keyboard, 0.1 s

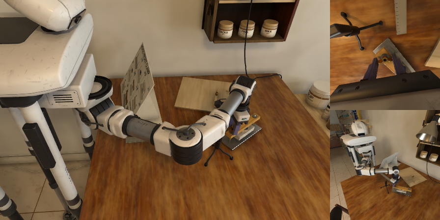R 296 720 732, 0 100 1, -18 -1 98, 39. Base. Camera 1616, 0 65 76, 100 0 0

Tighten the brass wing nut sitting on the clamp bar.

> w1 x39
